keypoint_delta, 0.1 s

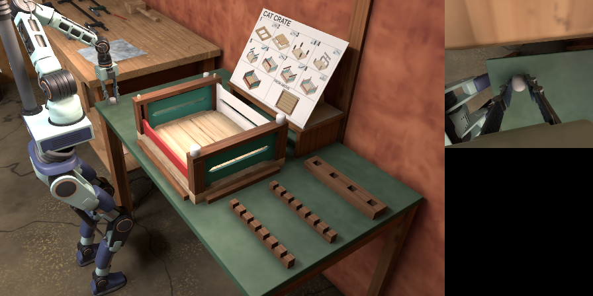R -548 975 1771, 1 100 -1, 73 0 68, 34. Base. Camera 1001, 0 58 81, 100 0 0

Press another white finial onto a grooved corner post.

R503484495525500523475500477 B500500500
